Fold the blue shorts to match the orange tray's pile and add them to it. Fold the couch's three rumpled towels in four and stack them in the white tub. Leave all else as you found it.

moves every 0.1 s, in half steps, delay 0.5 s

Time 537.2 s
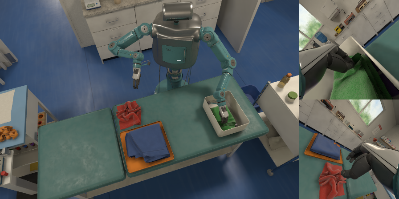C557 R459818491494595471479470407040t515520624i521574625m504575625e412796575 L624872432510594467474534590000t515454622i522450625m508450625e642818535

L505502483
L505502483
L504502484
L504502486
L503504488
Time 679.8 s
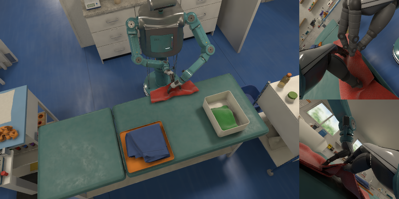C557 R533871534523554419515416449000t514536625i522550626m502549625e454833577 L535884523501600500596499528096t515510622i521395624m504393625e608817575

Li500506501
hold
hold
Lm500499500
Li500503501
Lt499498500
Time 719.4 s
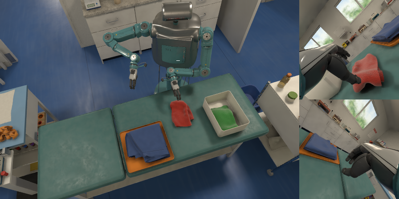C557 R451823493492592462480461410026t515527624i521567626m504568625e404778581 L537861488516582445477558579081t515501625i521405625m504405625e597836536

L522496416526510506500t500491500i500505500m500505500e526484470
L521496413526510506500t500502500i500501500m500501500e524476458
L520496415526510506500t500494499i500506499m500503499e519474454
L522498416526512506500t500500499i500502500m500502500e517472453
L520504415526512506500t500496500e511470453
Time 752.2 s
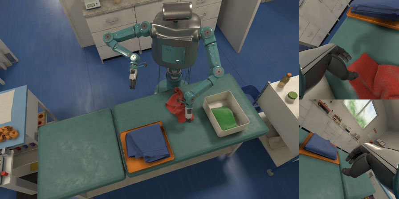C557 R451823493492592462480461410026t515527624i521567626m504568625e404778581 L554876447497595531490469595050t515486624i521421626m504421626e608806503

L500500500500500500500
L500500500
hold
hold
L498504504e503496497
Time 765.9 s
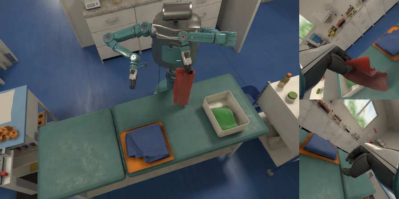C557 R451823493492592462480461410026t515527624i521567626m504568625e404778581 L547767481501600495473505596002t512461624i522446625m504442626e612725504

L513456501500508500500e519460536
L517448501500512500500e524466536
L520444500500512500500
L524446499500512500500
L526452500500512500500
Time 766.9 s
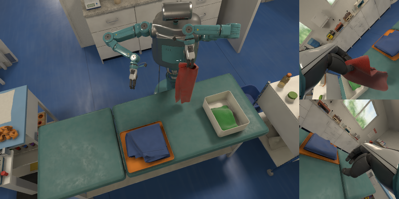C557 R451823493492592462480461410026t515527624i521567626m504568625e404778581 L552752481501600495484505599002t513462624i522446625m504443626e620718513

L545478497501514498500
L549478497501514498500
L552480496500516500500e545518521
L556482495500516500500
L558484496500514500500
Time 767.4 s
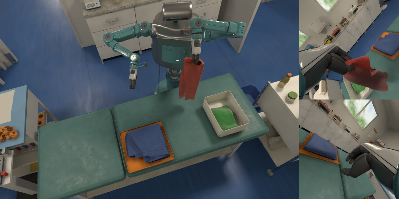C557 R451823493492592462480461410026t515527624i521567626m504568625e404778581 L560743481500600495496505600002t513462624i522446625m504443626e630720516

L557486493500514500500
L555490493500516500500
L555494493500516500500
L555498493500514500500
L557498489500512500500
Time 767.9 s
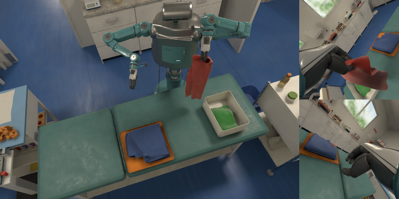C557 R451823493492592462480461410026t515527624i521567626m504568625e404778581 L572738480500600495509505599002t514462624i522446626m504443626e639724520

L560500486501512498500
L563502485501514498500
L563504483500514500500e528528521
L563506483500512500500e526524522
L556506486500512500500
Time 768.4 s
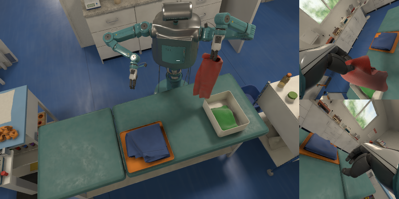C557 R451823493492592462480461410026t515527624i521567626m504568625e404778581 L589736478499600495523505597002t514462624i522446626m504443626e650734525

L547508487500514500500
L535510489498512499500
L525514493498510499500
L516526498501508498500
L509538499501506498500
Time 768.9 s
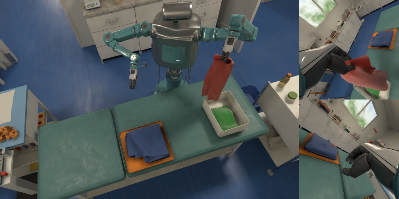C557 R451823493492592462480461410026t515527624i521567626m504568625e404778581 L605737473499600496534504594002t514462624i522445626m504444626e657740529

L504544500500504500500
L504544500
L502538501500502500500
L500528500
L500514500
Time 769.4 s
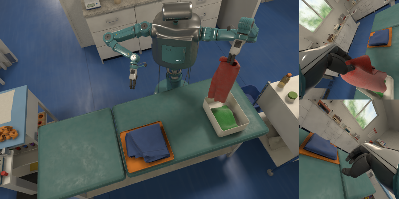C557 R451823493492592462480461410026t515527624i521567626m504568625e404778581 L613742472499600496543504590002t515462624i522445626m504444626e660746532

hold
hold
hold
hold
hold
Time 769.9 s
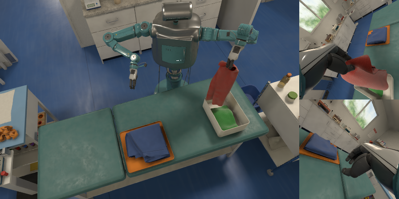C557 R451823493492592462480461410026t515527624i521567626m504568625e404778581 L613751471499600495545505589002t515462624i522445626m504444626e663751534

hold
hold
hold
hold
hold
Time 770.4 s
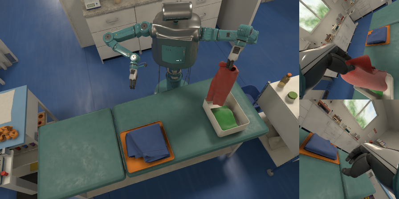C557 R451823493492592462480461410026t515527624i521567626m504568625e404778581 L613752471499600496545505589002t515462624i522445626m504444626e663751534

hold
hold
hold
hold
hold
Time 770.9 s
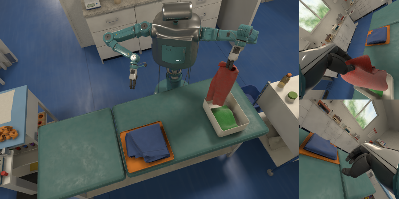C557 R451823493492592462480461410026t515527624i521567626m504568625e404778581 L613752472499600496545505589002t515462624i522445626m504444626e663751534

hold
hold
hold
hold
hold
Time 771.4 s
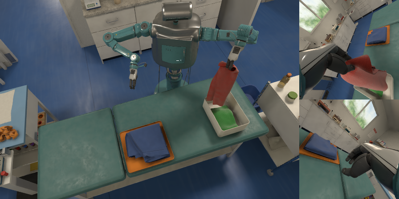C557 R451823493492592462480461410026t515527624i521567626m504568625e404778581 L613752472499600496545505589002t515462624i522445626m504444626e663751534

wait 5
L500512506499504502500
L500526511499508502500
L500538511501512503500
L501542509502514501500
L503534499502512501500
L505524487
L509516469
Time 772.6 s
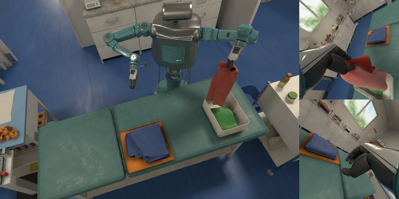C557 R451823493492592462480461410026t515527624i521567626m504568625e404778581 L613752472498600495546505589002t515462624i522445626m504444626e663752535

L515512454501502498500
L518512447
L516514446501500498500
L516516450503496499500
L516518457503494499500
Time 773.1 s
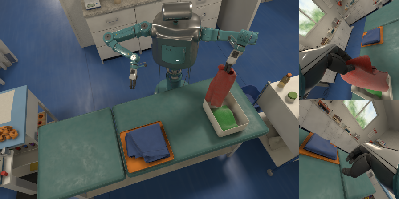C557 R451823493492592462480461410026t515527624i521567626m504568625e404778581 L614762472497600497554505584002t515462624i522445626m504444625e665757538

L515522459501492498500
L515524459501492498500
L516526461501492498500
L515528463501492498500
L515530465501490498500
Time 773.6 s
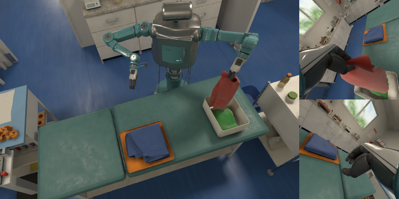C557 R451823493492592462480461410026t515527624i521567626m504568625e404778581 L618766458498600499553502585002t515462624i522445626m504444625e662755532

L515532465503488499500t504468484
L514532467503486499500
L513534469503486499500
L512536470503486499500e491494490
L512536470503486497500e492498488
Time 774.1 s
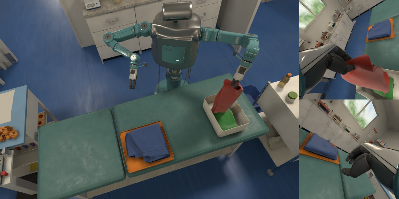C557 R451823493492592462480461410026t515527624i521567626m504568625e404778581 L622773448499600500547500588002t515462624i522445626m504444625e660755528

L511532474501486498500e492500488
L509530480503488499500e494504489
L506524485501492498500
L505518489501494498500
hold
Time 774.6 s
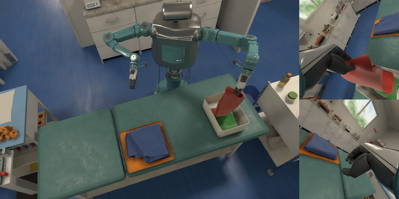C557 R451823493492592462480461410026t515527624i521567626m504568625e404778581 L626782440500600503535497594002t514462624i522446626m504444625e658755524

hold
hold
hold
hold
hold
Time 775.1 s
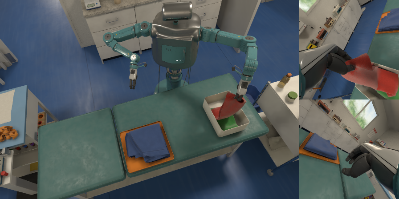C557 R451823493492592462480461410026t515527624i521567626m504568625e404778581 L628788435501600505528495596002t514462624i522446626m504444625e657756522

hold
hold
hold
hold
hold
